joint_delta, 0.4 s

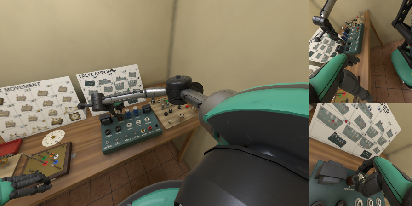R joints 72 26 -88 85 36 -94 95, 540 -129 112, -6 -13 -99, 81 -58 3, 23, tips 13 27 124, 24 65 125, 5 65 124, -10 43 56, -22 41 51. L joints 101 92 -118 128 108 -50 -52, 314 243 163, 0 0 -100, -26 97 0, 96, tips 15 12 123, 21 -106 124, 4 -106 125, -13 -107 122, -28 -104 102. Torso joints 385. Base. Head -37 42. Camera 72 -50 589, 58 -45 -68, -60 -80 1

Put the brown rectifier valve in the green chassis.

R502505504510504491499485t505529490i498485495m500486495r500500500l500500500 L501502501502499499501500 B500500500
